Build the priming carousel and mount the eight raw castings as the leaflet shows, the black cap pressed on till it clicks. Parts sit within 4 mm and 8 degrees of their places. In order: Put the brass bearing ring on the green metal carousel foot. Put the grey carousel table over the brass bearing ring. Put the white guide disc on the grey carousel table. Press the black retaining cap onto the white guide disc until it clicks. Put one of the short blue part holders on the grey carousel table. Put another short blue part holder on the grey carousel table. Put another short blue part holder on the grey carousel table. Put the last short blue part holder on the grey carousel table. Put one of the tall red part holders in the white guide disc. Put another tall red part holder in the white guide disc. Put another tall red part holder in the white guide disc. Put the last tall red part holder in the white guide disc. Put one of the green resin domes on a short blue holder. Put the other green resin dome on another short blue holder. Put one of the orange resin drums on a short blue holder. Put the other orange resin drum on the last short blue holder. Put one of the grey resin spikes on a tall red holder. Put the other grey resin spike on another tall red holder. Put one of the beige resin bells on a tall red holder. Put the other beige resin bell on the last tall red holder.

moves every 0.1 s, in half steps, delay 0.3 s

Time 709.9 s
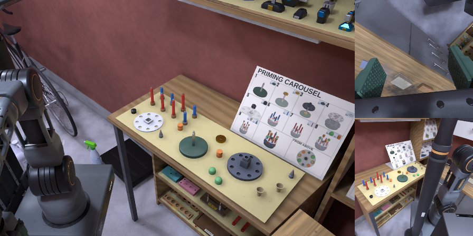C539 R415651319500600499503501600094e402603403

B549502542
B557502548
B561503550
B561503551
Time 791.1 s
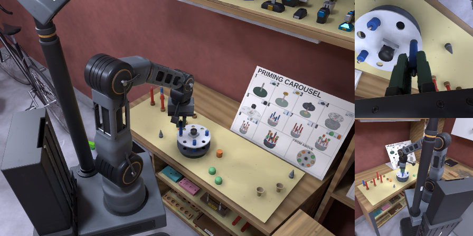C539 R500695476499600500400499503012e455603417

R498508501502500499500
R498512501
R500512500
R500510500
R501510502
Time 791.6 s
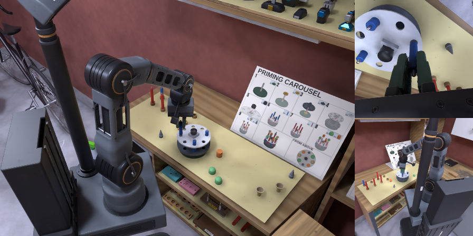C539 R500696476500600501400500503012e455603418

R500512500
R500512500
R500512500
R500512500
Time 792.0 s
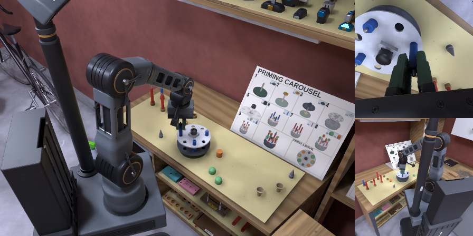C539 R500698476500600501400500503012e456604419

R500512500
R500510500
R500510500
R500512500
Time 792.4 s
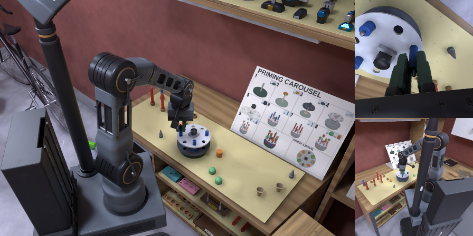C539 R500701476500600501400500503012e457604420

R500512500
R500512500
R500510500
R500510500
